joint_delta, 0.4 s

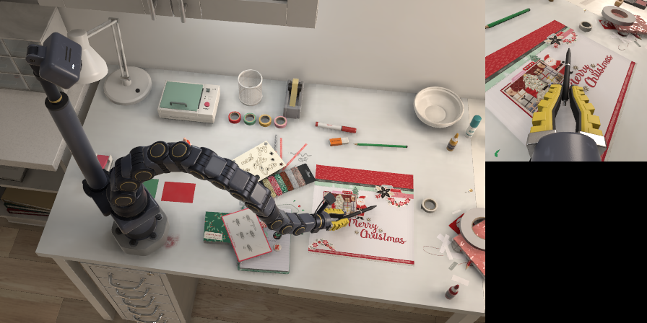R joints 27 25 19 21 123 15 7, 484 -340 41, 85 -21 -49, -22 -98 4, 6. Camera -135 -776 1501, 29 45 -85, 81 -59 -3

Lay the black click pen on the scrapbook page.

R505501499500499502518494
